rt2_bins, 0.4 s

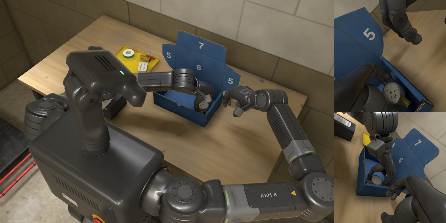R 507 -153 996, 8 15 -98, 48 86 17, 35, tips 14 22 124, 23 72 125, 6 72 125, -10 40 66, -22 39 60. L 537 -24 910, 0 0 -100, -97 26 0, 43, tips 15 -15 125, 24 -74 125, 6 -73 125, -10 -43 56, -22 -42 51. Base. Camera -247 -356 1870, 54 35 -77, 54 -84 0

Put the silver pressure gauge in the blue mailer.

0 128 128 128 128 128 128 163 128 128 128 128 128 128 128 128 128 128 128 128 128 128 128 128 127 111 128 128 128 180 128 128 128 128 128 128 128 128 128 128 128 128 128 128 128 128 128 128
